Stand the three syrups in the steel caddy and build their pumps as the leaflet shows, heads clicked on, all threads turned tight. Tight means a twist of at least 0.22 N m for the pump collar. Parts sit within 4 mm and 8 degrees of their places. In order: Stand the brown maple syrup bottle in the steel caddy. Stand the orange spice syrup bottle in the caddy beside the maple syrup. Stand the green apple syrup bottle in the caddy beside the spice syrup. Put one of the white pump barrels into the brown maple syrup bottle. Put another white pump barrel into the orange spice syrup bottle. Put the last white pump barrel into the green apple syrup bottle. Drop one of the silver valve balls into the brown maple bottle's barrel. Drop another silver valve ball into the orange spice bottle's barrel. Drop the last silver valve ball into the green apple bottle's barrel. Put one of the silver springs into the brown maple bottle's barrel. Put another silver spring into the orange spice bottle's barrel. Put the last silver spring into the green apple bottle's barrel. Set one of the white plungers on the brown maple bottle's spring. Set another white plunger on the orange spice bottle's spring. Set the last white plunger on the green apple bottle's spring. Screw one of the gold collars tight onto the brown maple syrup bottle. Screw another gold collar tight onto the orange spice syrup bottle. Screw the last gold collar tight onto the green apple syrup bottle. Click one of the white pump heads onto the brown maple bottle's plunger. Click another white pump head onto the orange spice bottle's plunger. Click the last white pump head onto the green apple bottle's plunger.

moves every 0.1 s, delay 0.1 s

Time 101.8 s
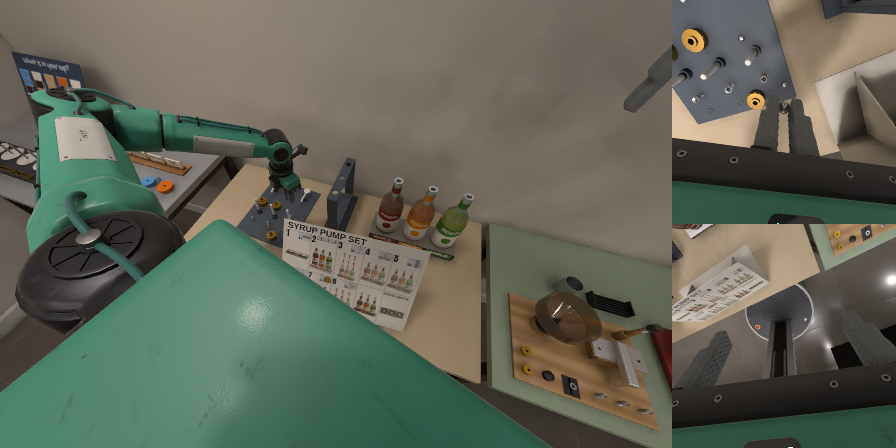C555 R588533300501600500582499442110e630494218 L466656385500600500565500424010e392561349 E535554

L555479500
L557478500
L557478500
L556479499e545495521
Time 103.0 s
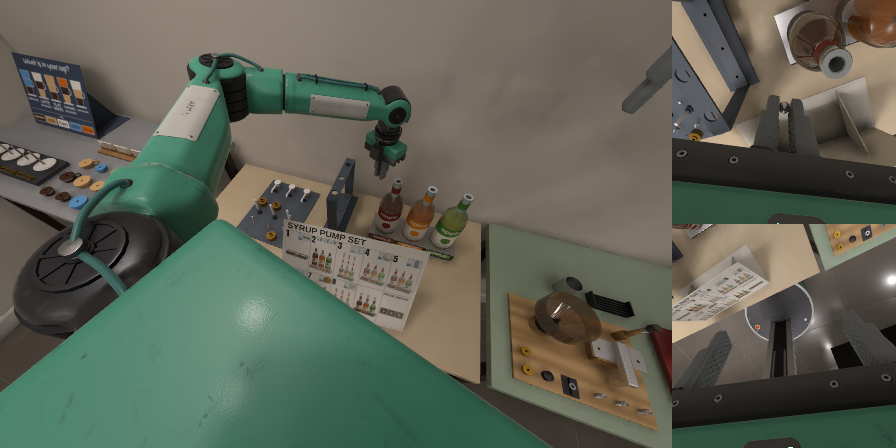C555 R587534300501600500582499442110e630494217 L538630387500600500566500425010e452557369 E535554

L530488500
L517492499
L507496499
hold
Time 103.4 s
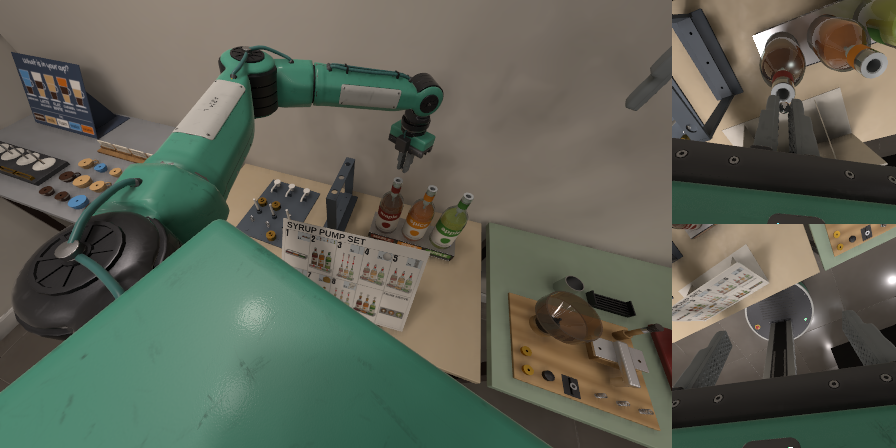C555 R587533300500600500582500442110e629494217 L550625387500600500566500425010e460555369 E535554

hold
hold
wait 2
L498499499
hold
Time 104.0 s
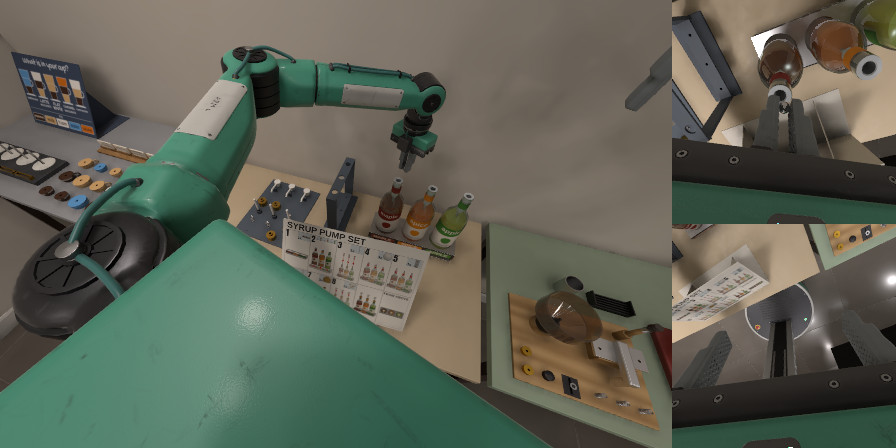C555 R587533300500600500582500442110e629494217 L550625388501600500566500425010e460555369 E535554

hold
hold
L496504497
L493508495
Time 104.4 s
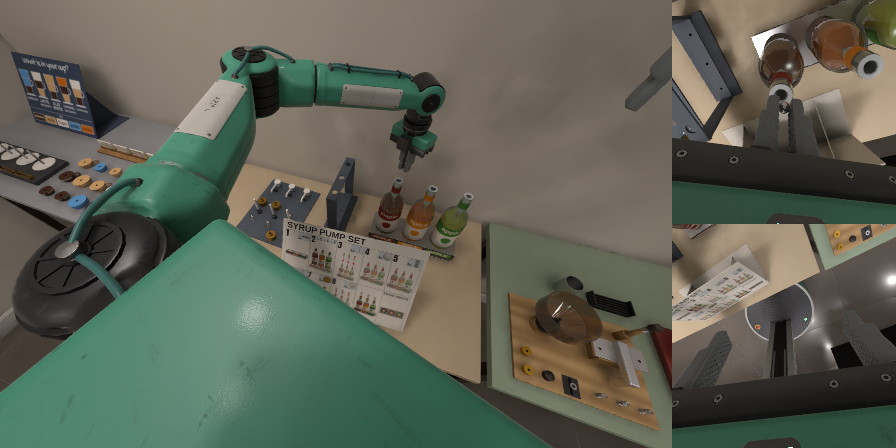C555 R587533300500600500582500442110e629494217 L550625388501600500566500425010e459555369 E535554

L494514496
L497518498
L500516499
L501511499
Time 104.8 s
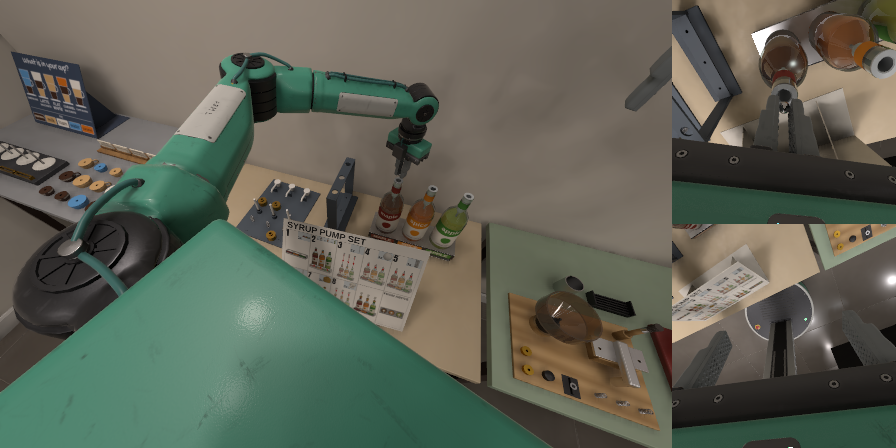C555 R587532300501600500582500442110e629494217 L548632387500600500566499425010e459559369 E535554

L500508499
L499505499
hold
hold
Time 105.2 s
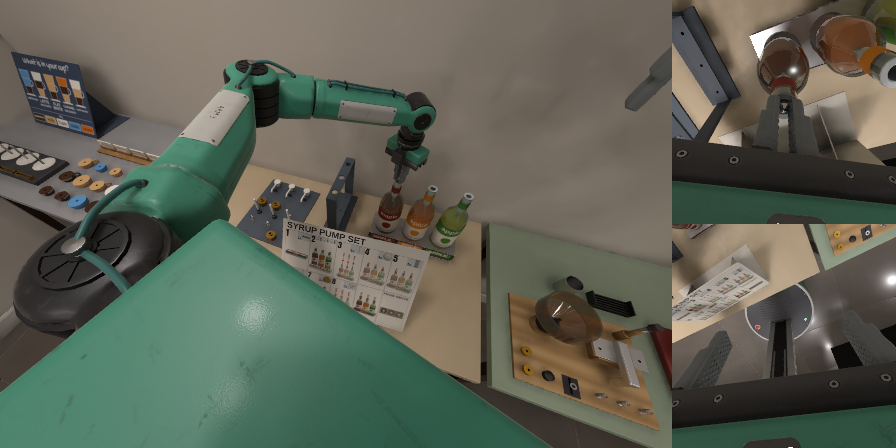C555 R587533300500600500582500442110e629494218 L548635387500600500566500425010e459560369 E535554

hold
L499500499500500500518
hold
hold
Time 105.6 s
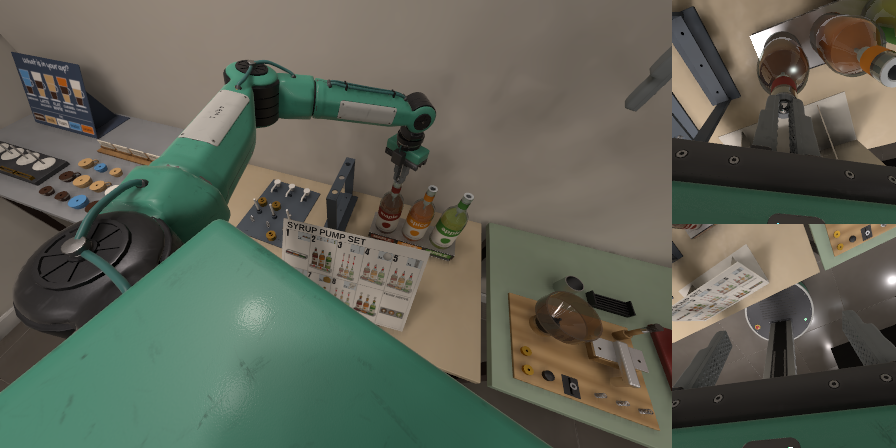C555 R587533300500600500582500442110e629494218 L548635387500600500566500425028e459560369 E535554

hold
L499499500
L499494499
L497488500500499500500e500493500
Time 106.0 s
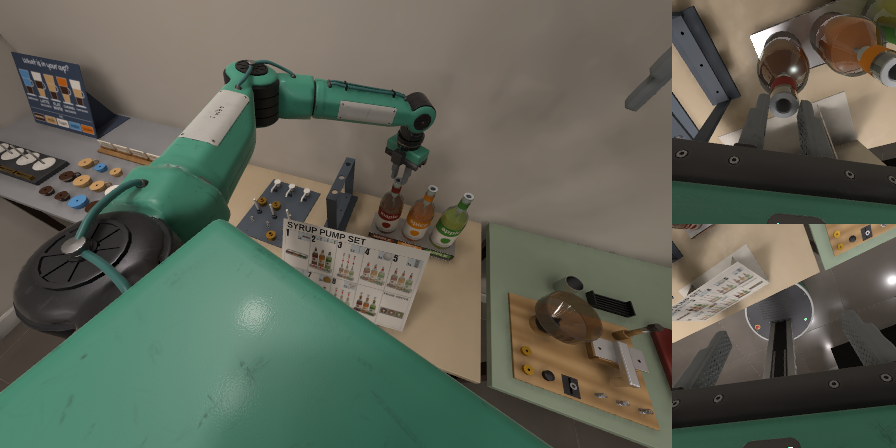C555 R587533300500600500582500442110e629494217 L548634387500600500566500425028e459560369 E535554

L489487501500497500500e494491501
L479491502500494500500
L465503504500490500500
L454511508500486500500
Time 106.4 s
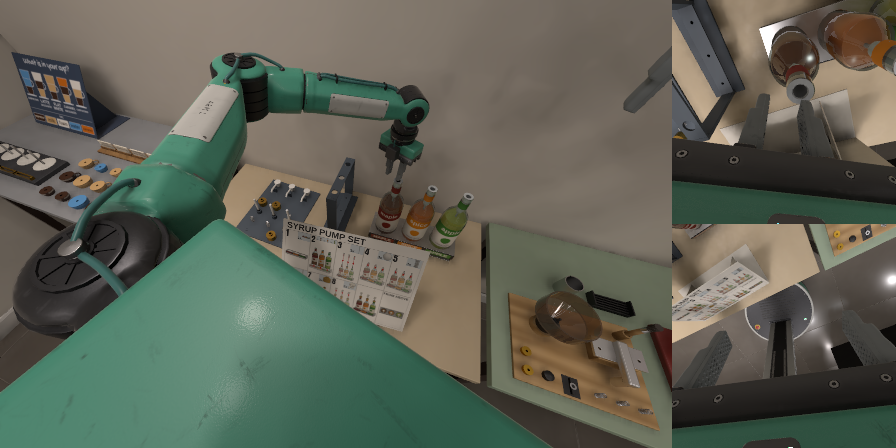C555 R587533300500600500582500442110e629494218 L539632388500600500573500432028e450558369 E535554

L446517509500484500500
L443518509500483500500e457505495
L443518509500482500500e456504492
L444517509500482500500e458505490
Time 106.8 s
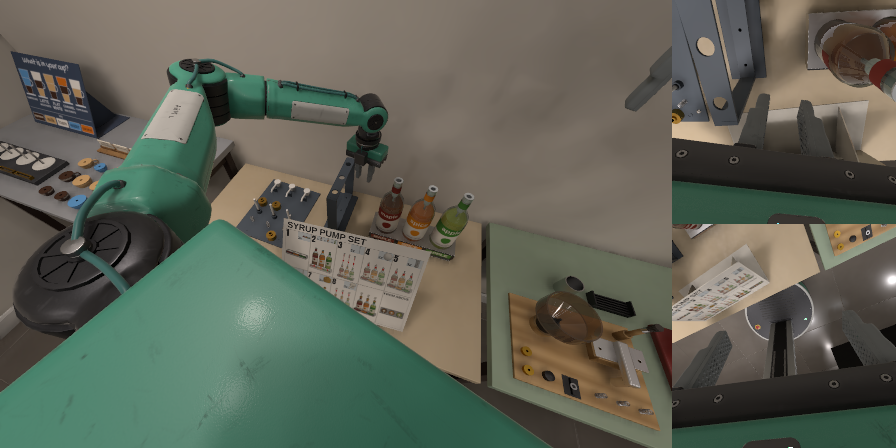C555 R587533300500600500582500442110e630494217 L515640392501600500588500453028e429560366 E535554

L443518509499483501500e460506488
L443518509499483500500e463506487
L443518510500483500500e463504485
L442519509500482500500e465504484
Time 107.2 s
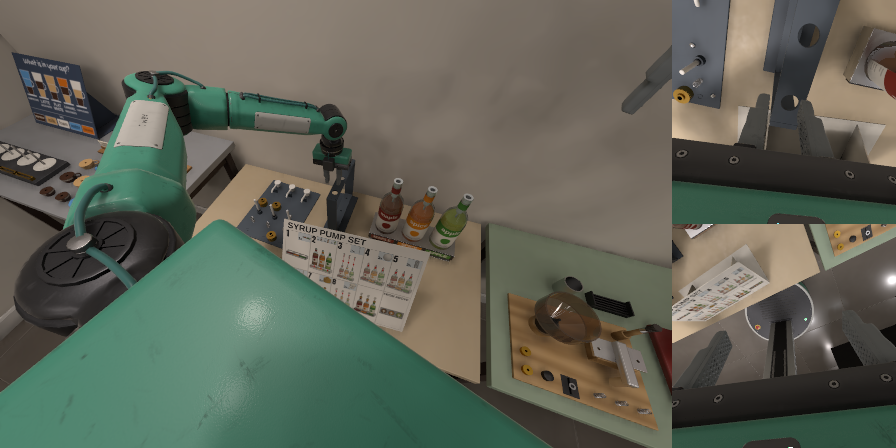C555 R588533300500600500582500442110e630494218 L490649397500600500597500478028e410563360 E535554

L444518509500483500500e469503484
L445519509500483501500e472503484
L448525509500484501500e479504487
L453533507500485500500e484507489
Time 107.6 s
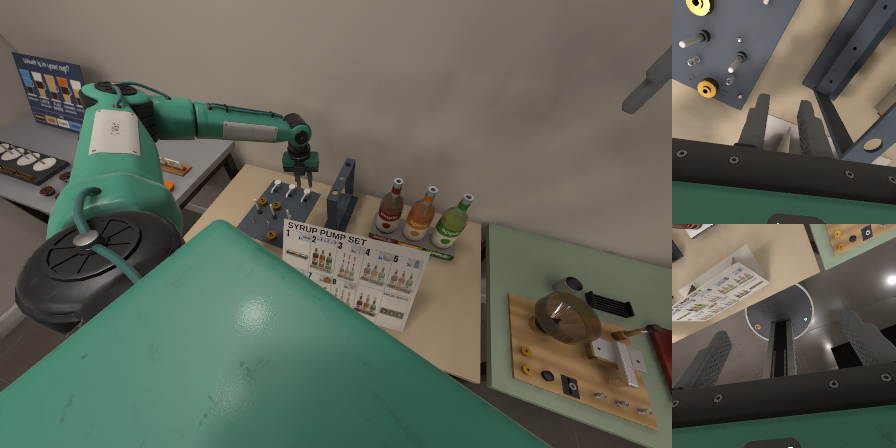C555 R588533300501600500582500442110e630494218 L466659401500600499600500504028e398564353 E535554

L461541506501488500500e494510495
L469549504501490500500e504514501
L481549503500494500500
L489544501500497500500
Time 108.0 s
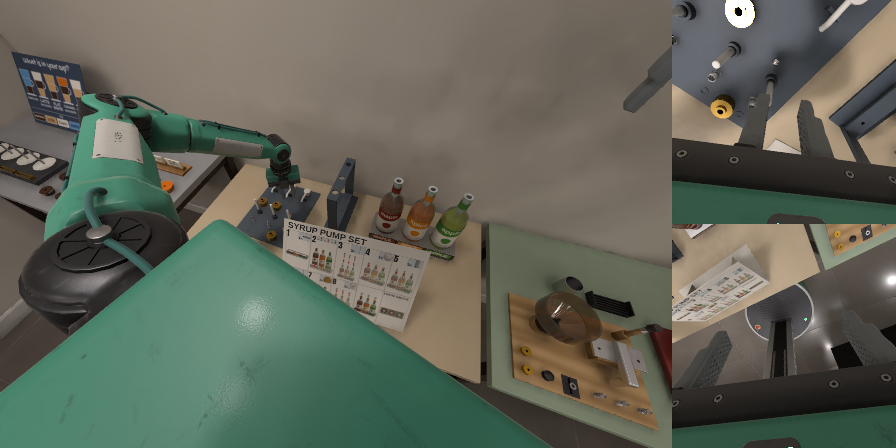C555 R588533300501600500582500442110e630494218 L452679404500600499598500519028e398569352 E535554

L496531499501498500500
L499519498
L500507499
hold
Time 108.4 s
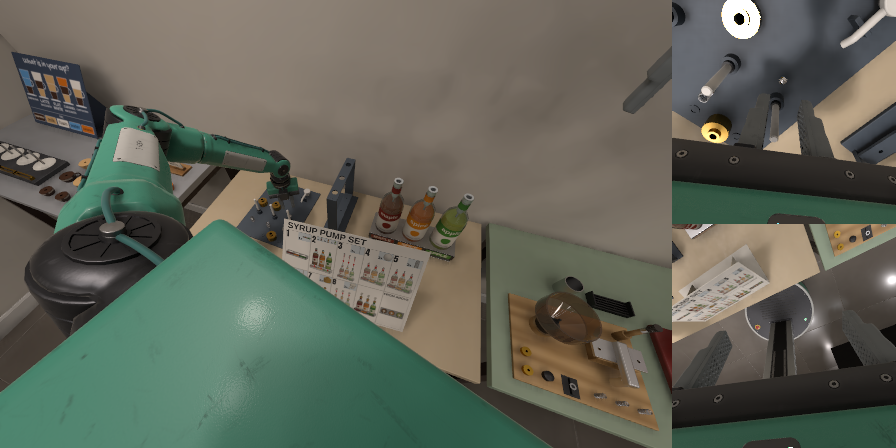C555 R588533300501600500582500442110e630494217 L450690404500600500598500520028e401574353 E535554

hold
hold
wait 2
L501499498
hold
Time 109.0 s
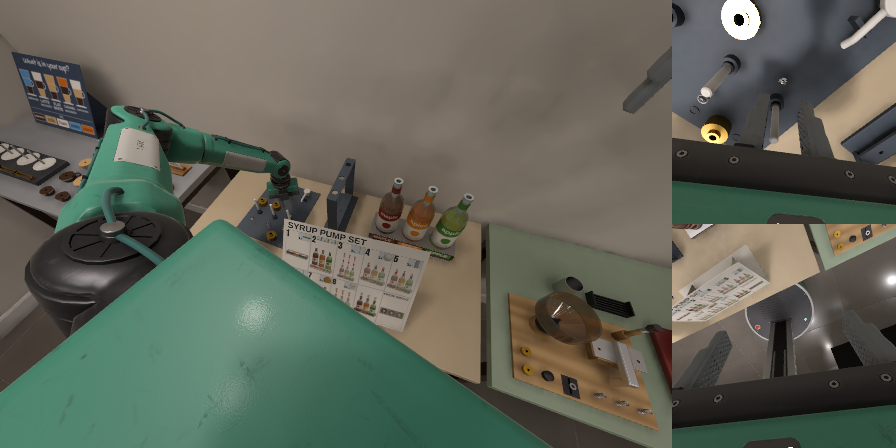C555 R588533300501600500582500442110e630494218 L450689404500600500598500520028e401574353 E535554

L501498499
hold
hold
hold
L499505499
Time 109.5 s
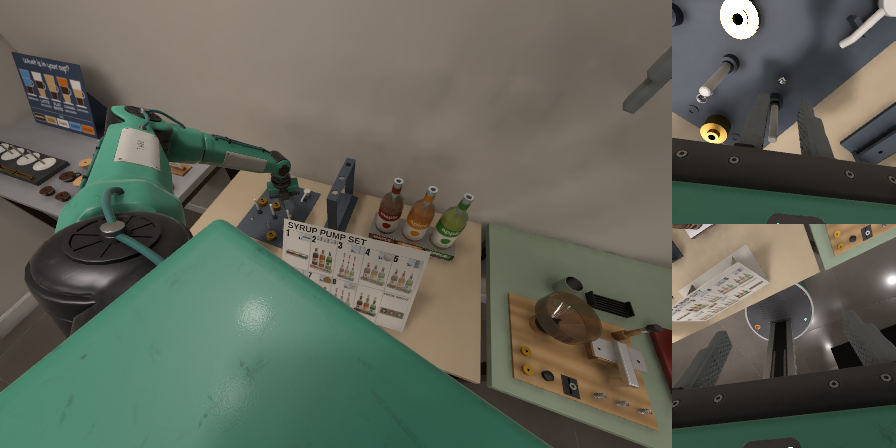C555 R588533300501600500582500442110e630494218 L451689404500600500598500520028e401574353 E535554

L499512500
L500522500
L500528499e517515506
L500526498
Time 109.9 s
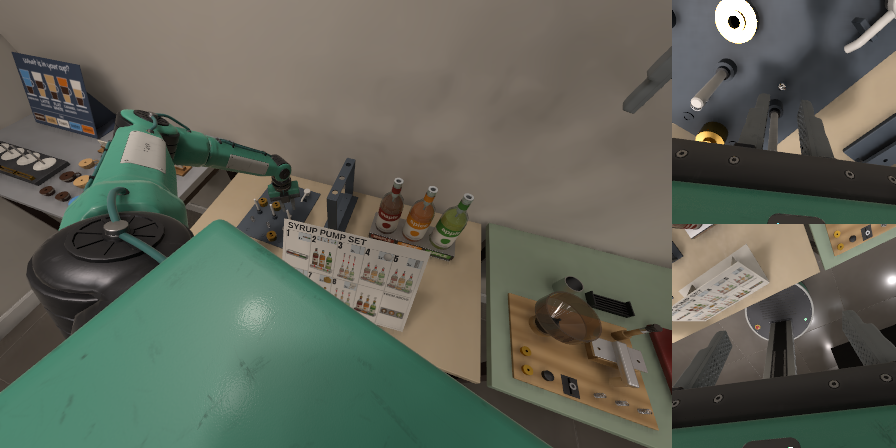C555 R588533300501600500582500442110e630494218 L450697404500600500598500520028e406579355 E535554

L500519499
L500513498
L500509499
L501505499
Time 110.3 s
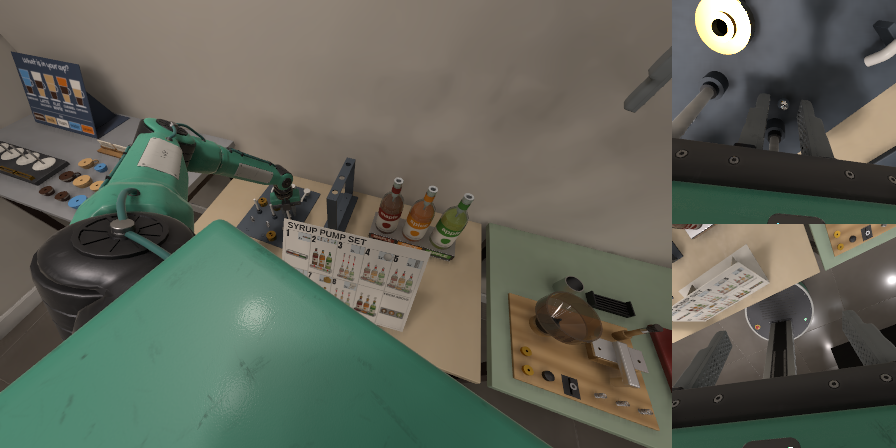C555 R588533300501600500582499442110e630494217 L450705404500600500598500520028e409583355 E535554

L500501499
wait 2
L500498499
L500497499
hold
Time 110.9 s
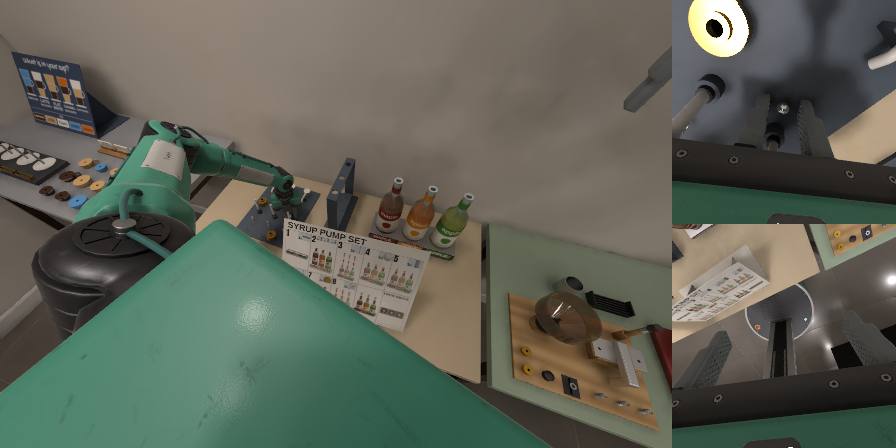C555 R588533300501600500582500442110e630494218 L450706404500600500598500520028e409583355 E535554

hold
hold
L500498499500500500472
hold
hold
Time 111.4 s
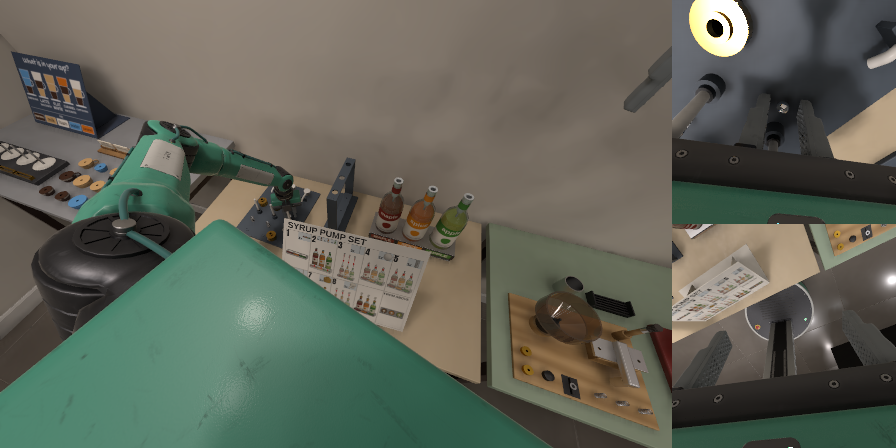C555 R588533300501600500582500442110e630494218 L450706404500600500598500520011e409583355 E535554

hold
L501495499
L501489498
L500477498
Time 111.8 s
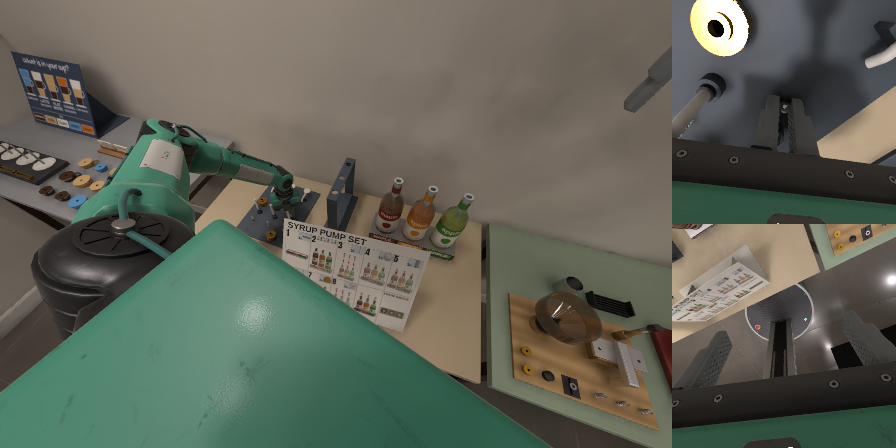C555 R588533300501600500582499442110e630494217 L450704404500600500598500520010e408582355 E535554

L501464499
L503452499e484475497
L506444497
L510440496
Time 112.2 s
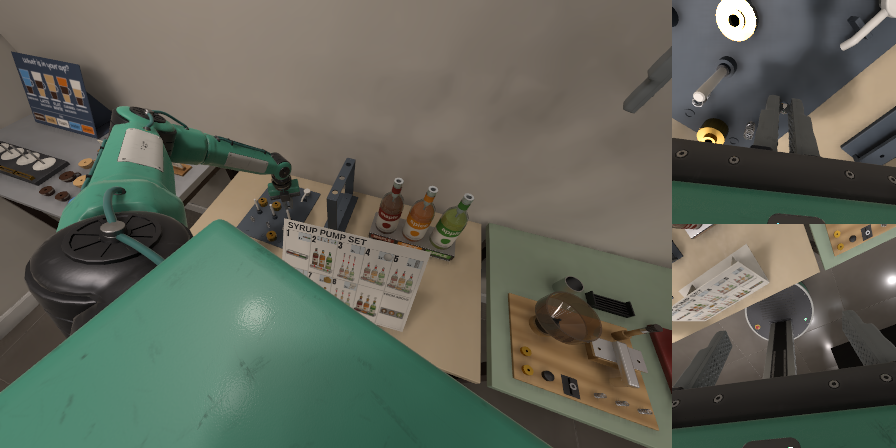C555 R588533300501600500582499442110e630494217 L452685404500600501598500520010e400572353 E535554

L514441496
L519442495
L524445494
L530448493e505486505
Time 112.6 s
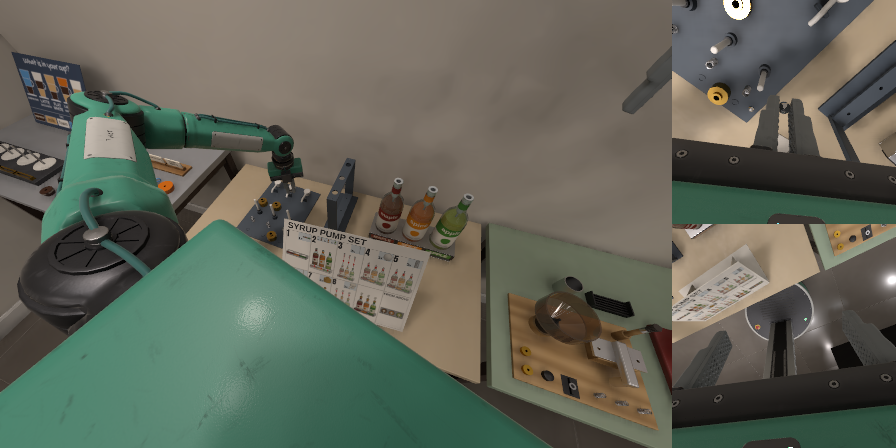C555 R588533300501600500582499442110e630494218 L460660402500600500598499520010e394564350 E535554

L535451492499501500500
L540455491
L544460489
L547464489
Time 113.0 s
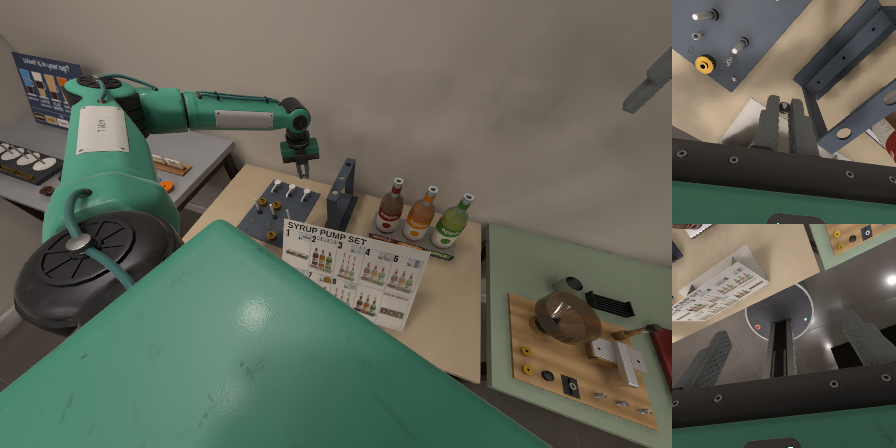C555 R588533300501600500582499442110e630494218 L477640399500600500598500520010e400559354 E535554

L550468488e533491519
L554473487
L555478488500501500500
L556482487
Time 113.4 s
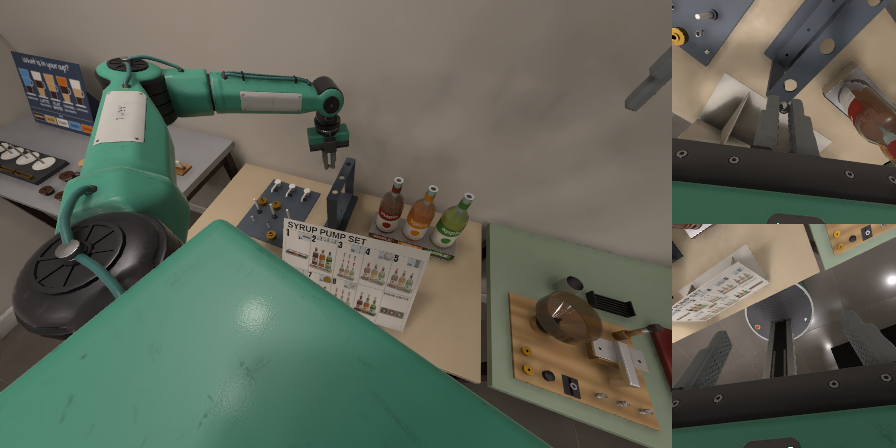C555 R588532300501600500582499442110e630494218 L500628395500600500598500519010e415556362 E535554

L556485487
L558486487e553494514
L557487487
L558487486
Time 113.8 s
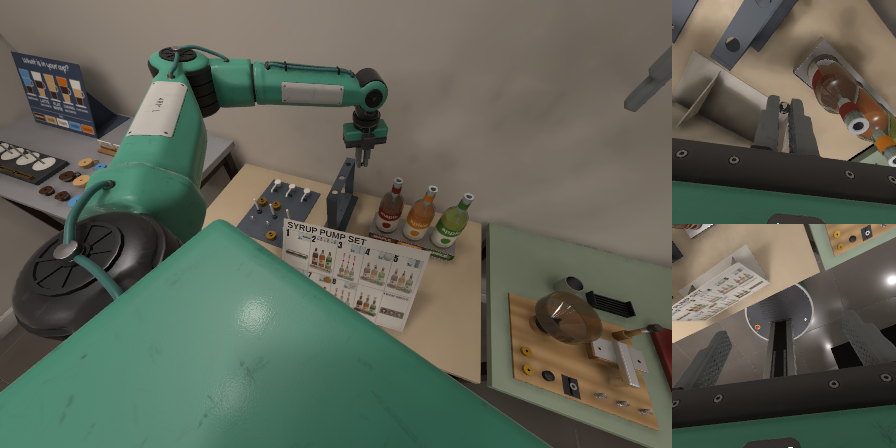C555 R587533300501600500582499442110e630494217 L525623390500600500598500519010e436554368 E535554

L558489486
L558489487500501500500e559497502
L557488487e557494498
L556489487
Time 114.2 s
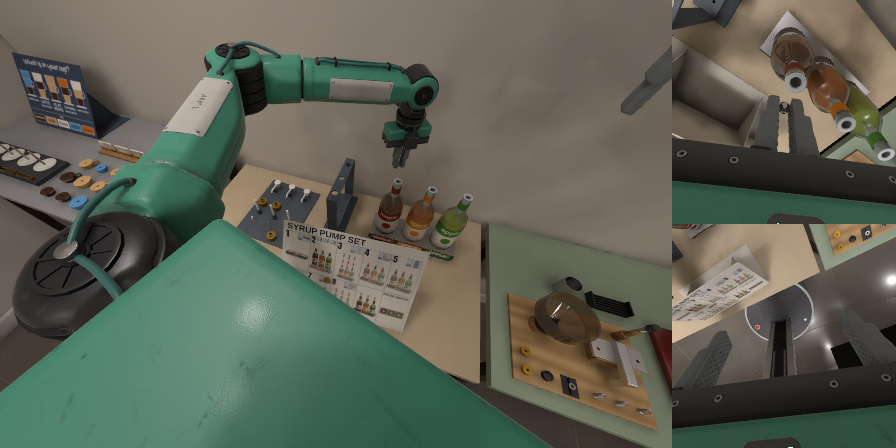C555 R587534300501600500582500442110e630494217 L551619385500600499598500518010e460553369 E535554

L554492487
L545500490
L532514493
L519521495
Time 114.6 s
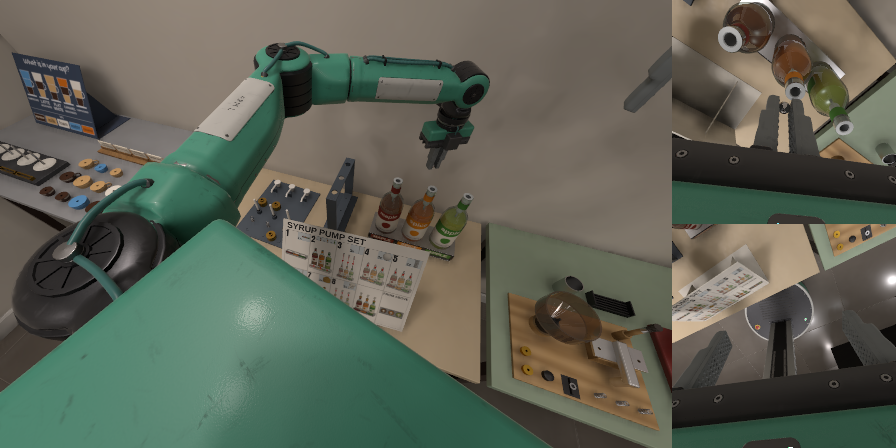C555 R587533300500600500582500442110e629494218 L570619381500600499598500518010e479554365 E535554

L507519498
L500512500
hold
hold
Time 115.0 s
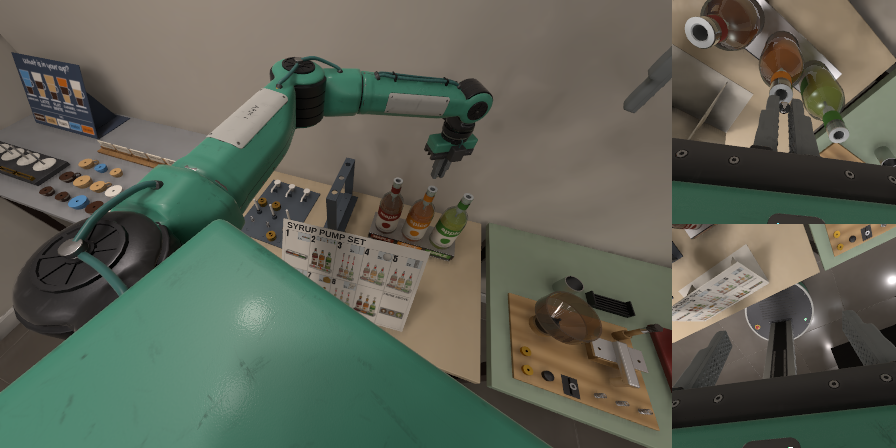C555 R587533300500600500582500442110e629494217 L573625380500600500598500518010e482558364 E535554

hold
L499499499
hold
hold
L497500499e502497500
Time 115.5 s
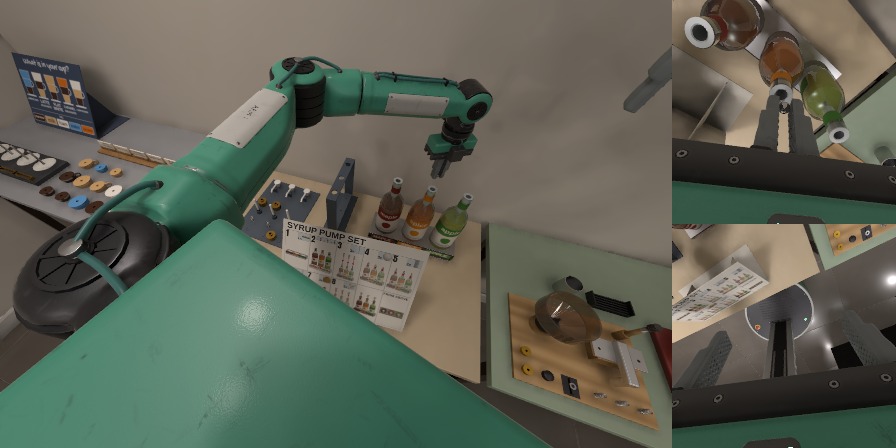C555 R587533300500600500582500442110e629494217 L573625380500600500598500518010e482558364 E535554

Re499500502 Le502498499
hold
hold
hold
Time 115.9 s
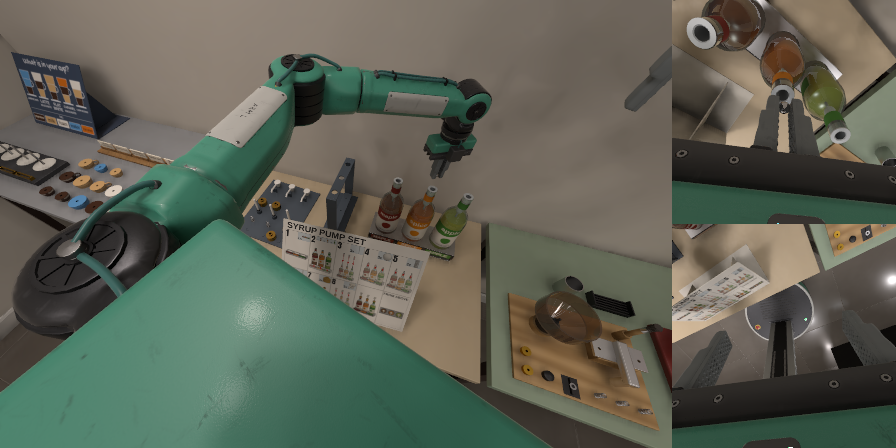C555 R587533300500600500582500442110e629493217 L572625380500600500598500518010e482557365 E535554

L500503495
L501508490
L500514492
L500518496
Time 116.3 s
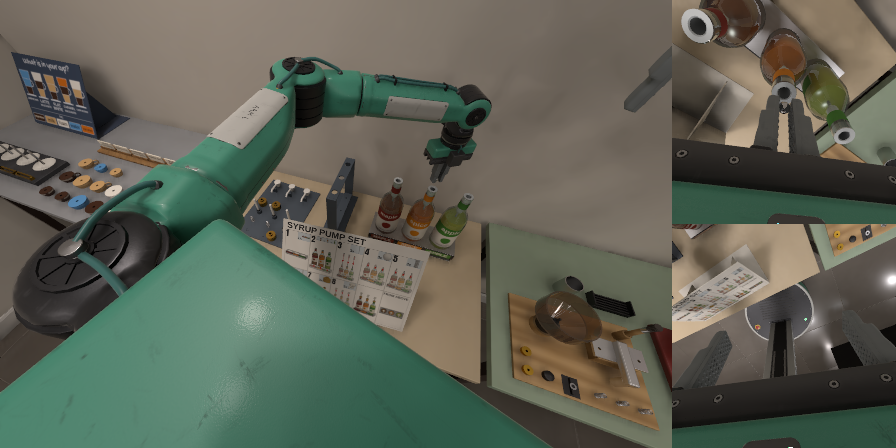C555 R587533300500600500582500442110e629493217 L573629378500600500598500518010e482559364 E535554

L499516499
L499510499
L499506499
L499505499
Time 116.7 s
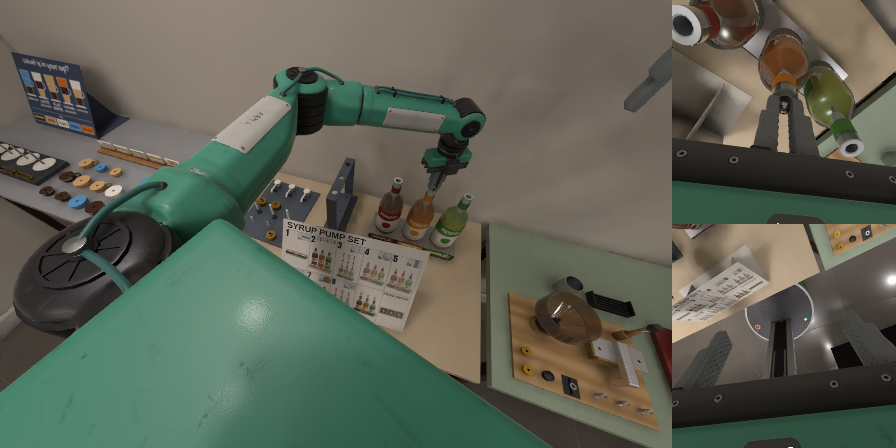C555 R587533300500600500582500442110e629493217 L573634378500600500598500518010e482562364 E535554

L499503499
hold
hold
L499500499500500500518
hold
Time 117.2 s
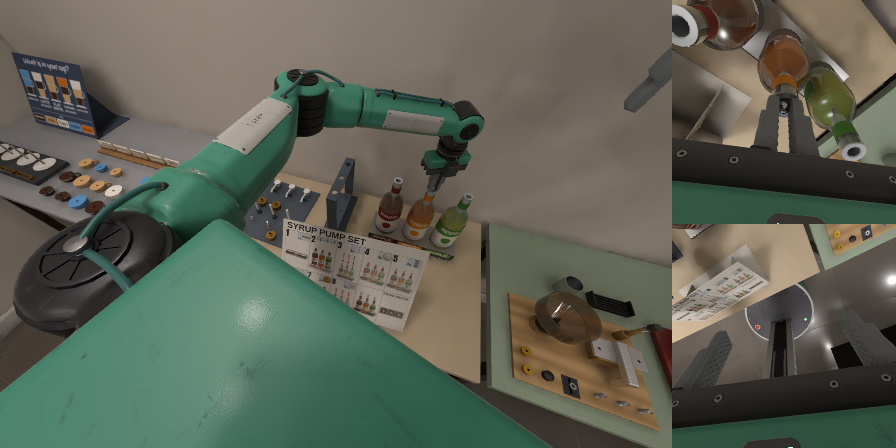C555 R587533300500600500582500442110e629493217 L573635378500600500598500518010e483562364 E535554

hold
hold
L499496500
L498490500
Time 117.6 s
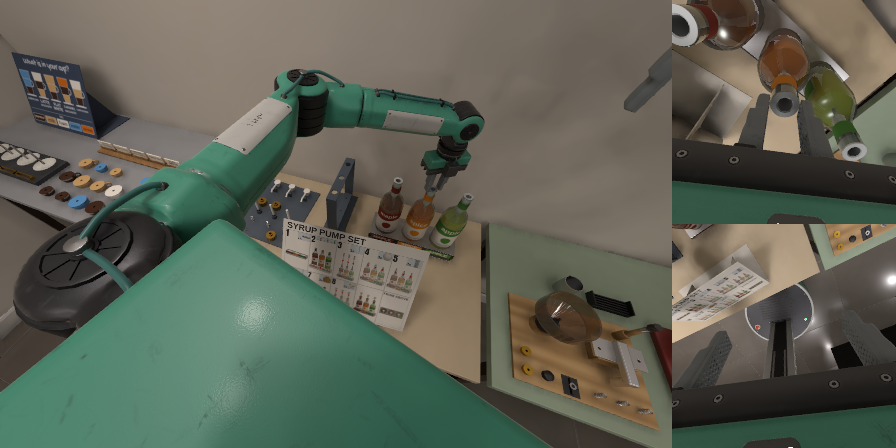C555 R587533300500600500582500442110e629493217 L573635378500600500598500518028e482562364 E535554

L492485499
L482483498500501500500
L468485499500502500500e470489508
L453491499500503500500e458489510
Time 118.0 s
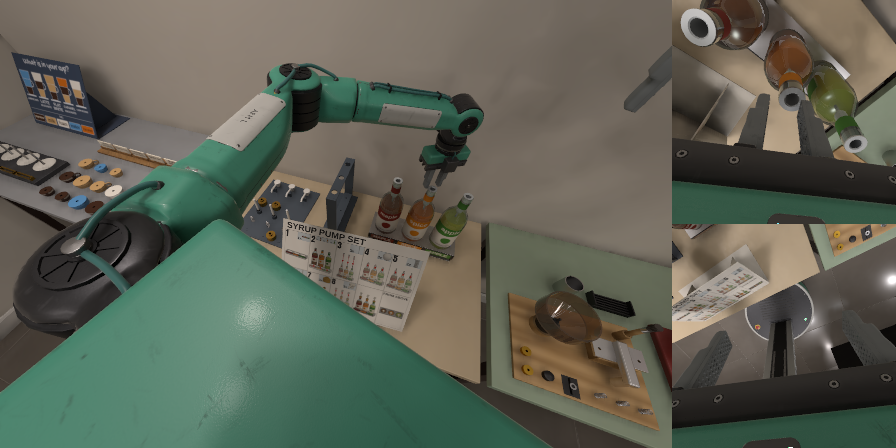C555 R587533300500600500582500442110e629493217 L567630377500600500599500517028e474558367 E535554

L444496498500503500500
L441497498500504500500
L440497499500504500500
L439497498500503501500
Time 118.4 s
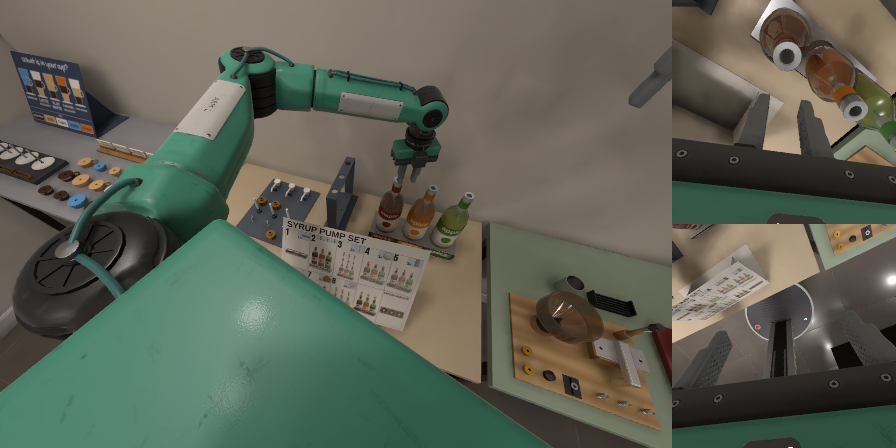C555 R587532300500600500582500442110e629493217 L544627377501600501599499512028e449555369 E535554

L439497498499503501500e444496495
L440497498499504500500e445496491
L439498498500504500500e444498487
L439500498500504501500e446501484
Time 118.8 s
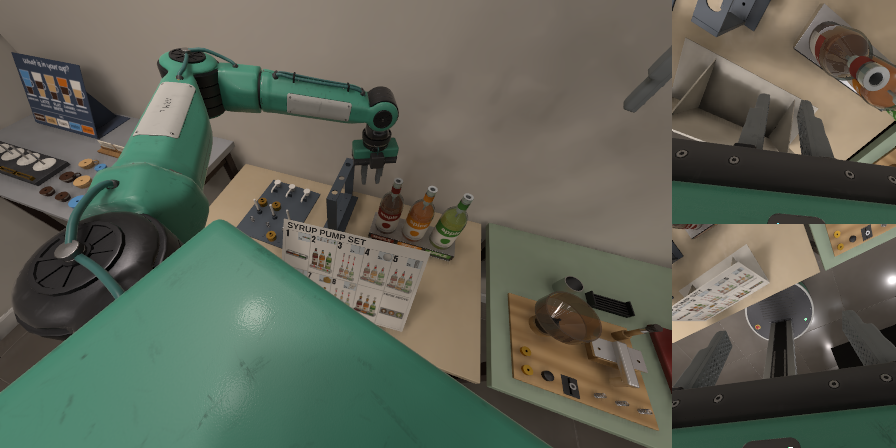C555 R587533300500600500582500442110e629494217 L517627376501600500600499506028e423555365 E535554

L441501498500504501500e447501480
L440505498500503501500e448502477
L443509498500503500500e452504474
L444515498500504500500e456504473
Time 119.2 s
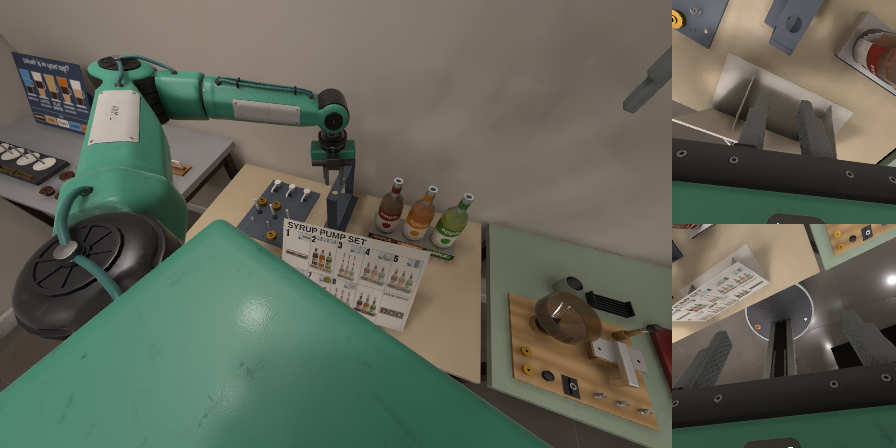C555 R588533300500600500582500442110e630493217 L491629376501600500600499501028e400556354 E535554

L446522498500503501500
L449528498500503501500
L453535498500503500500
L460540498500502500500
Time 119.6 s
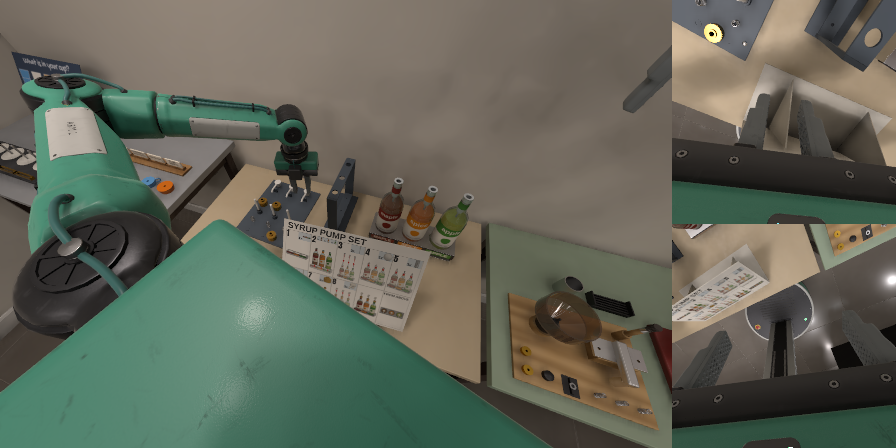C555 R588533300501600500582500442110e630494218 L468640375500600500600500496028e384558343 E535554

L466547498500502501500
L473551498
L479554498500501500500
L485555499
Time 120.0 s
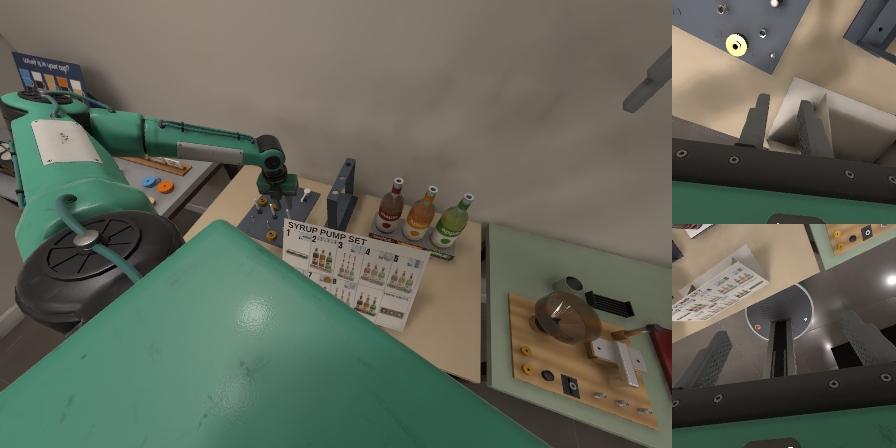C555 R588533300501600500582500442110e630494218 L454662375500600499600500493028e382562341 E535554

L490553499e517511515
L495547499
L498537499
L499524498501500500500
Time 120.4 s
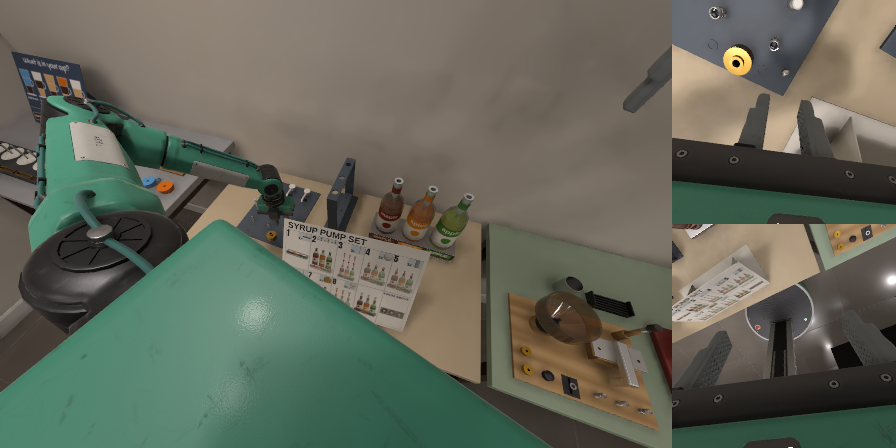C555 R588533300501600500582500442110e630494217 L450684375500600499600500492028e389567346 E535554

L499512498
hold
hold
hold
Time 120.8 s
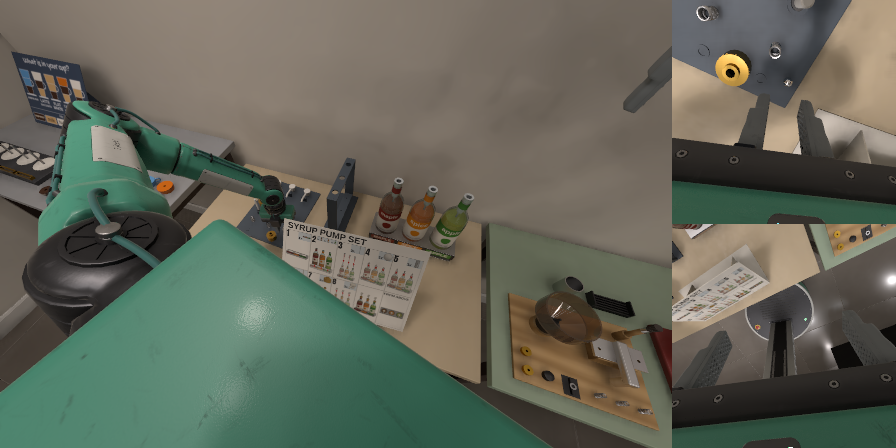C555 R588533300501600500582500442110e630493218 L450689375500600500600500492028e390569347 E535554

hold
hold
L501499499
L502498499
hold
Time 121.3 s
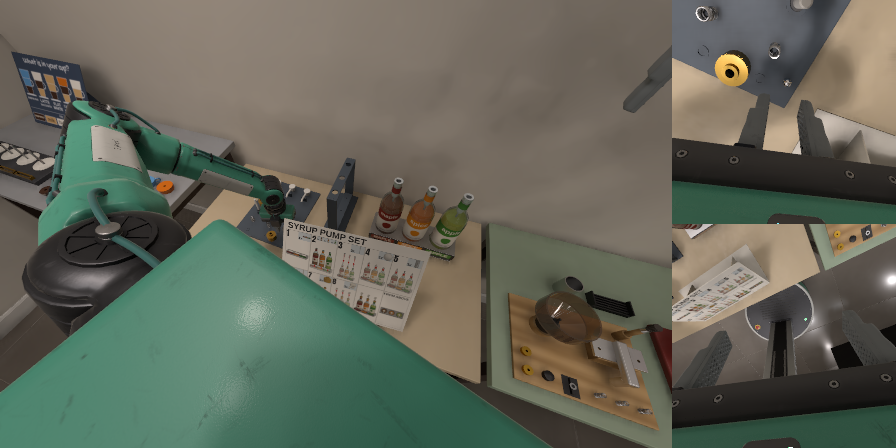C555 R588533300501600500582500442110e630494218 L450689375500600500600500492028e391569347 E535554

hold
hold
L502505498
L504512498
L503521499
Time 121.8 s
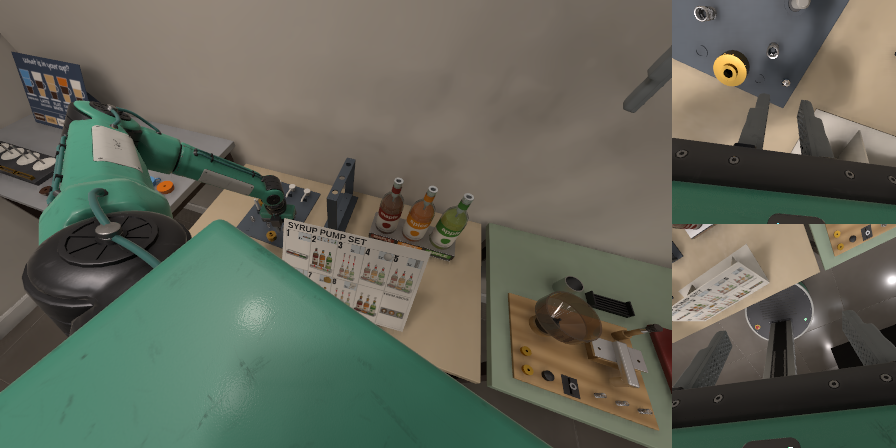C555 R588533300501600500582500442110e630494218 L451691375500600500600500492028e392570348 E535554

L501527499
L500525499e517513509
L500519498
L500512499
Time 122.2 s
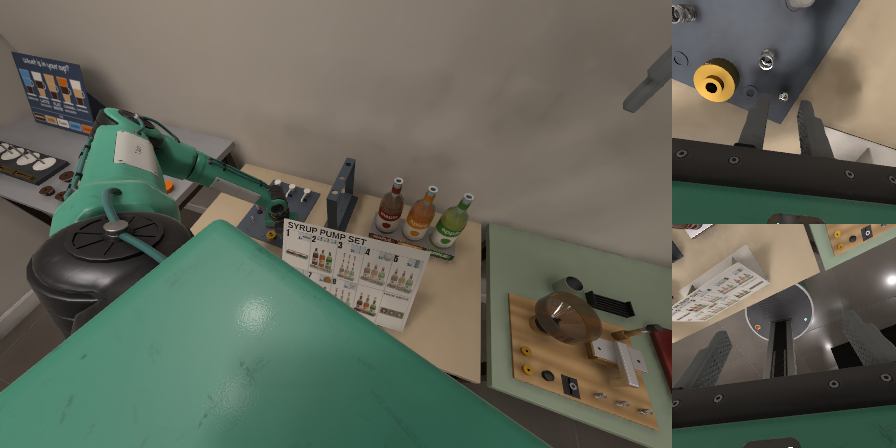C555 R588533300501600500582499442110e630493217 L451702375500600500600500492028e398575351 E535554

L500509498
L500505499
hold
hold
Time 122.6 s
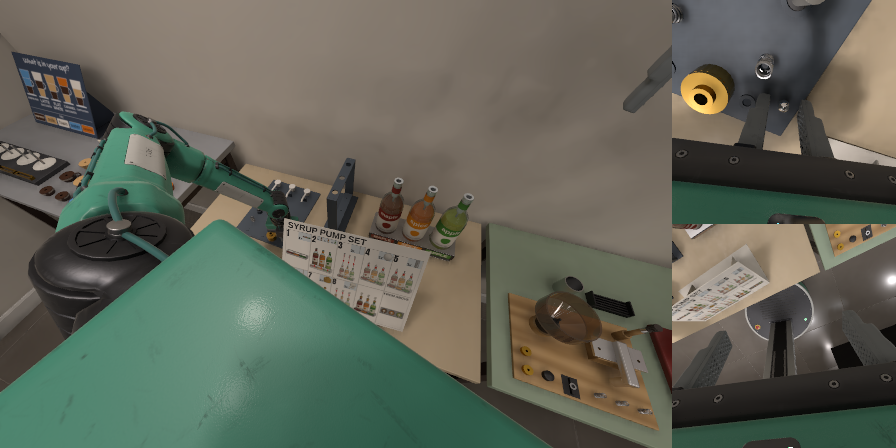C555 R588533300501600500582500442110e630494218 L451706375500600500600500492028e400577352 E535554

hold
L500498499500500500472
hold
hold
hold
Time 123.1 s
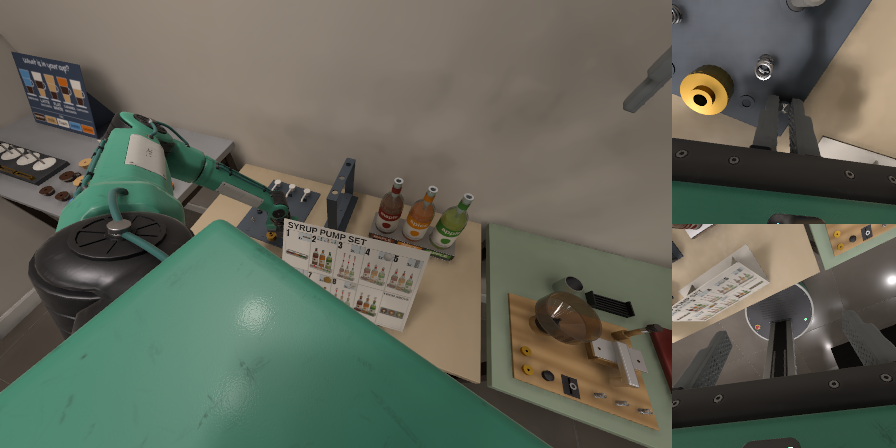C555 R588533300501600500582500442110e630494218 L451706375500600500600500492010e400577352 E535554

L500496499
L500490499
L500478498
L500464499
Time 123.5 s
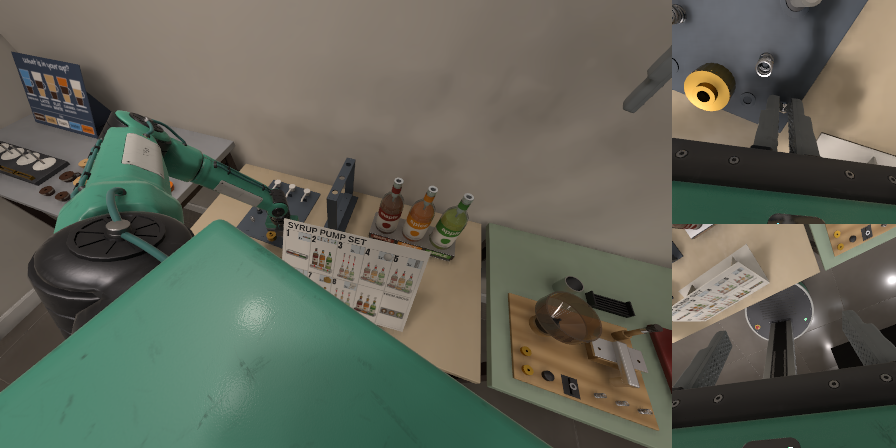C555 R588533300501600500582499442110e630493217 L451701374500600500600500492010e397574351 E535554

L500453499
L500446499
L502443499
L506443498
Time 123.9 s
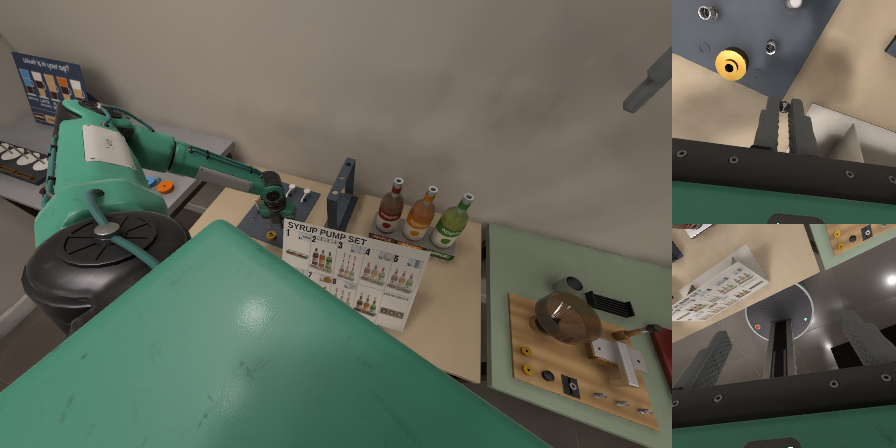C555 R588533300501600500582500442110e630494218 L451679375500600500600500492010e386565344 E535554

L517448498e492485495
L532459499
L545470499
L552478498
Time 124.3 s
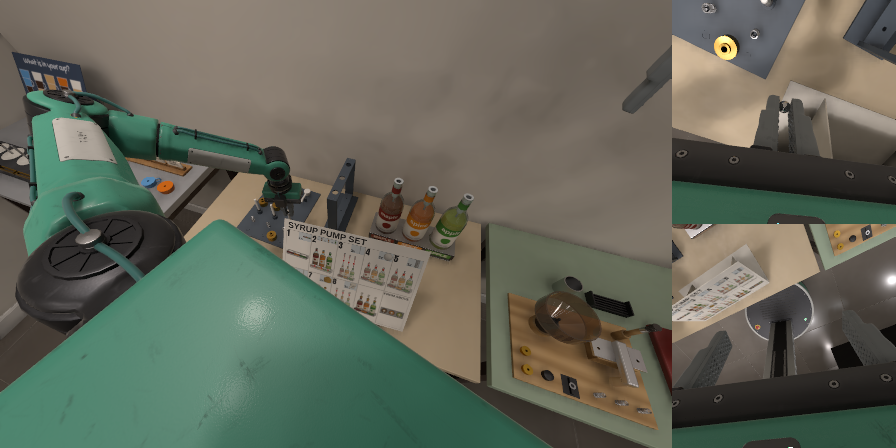C555 R588533300501600500582499442110e630494218 L464661375500600500600500492010e388562346 E535554

L556481497500501500500
L556482497e542500528
L557482497
L557481497
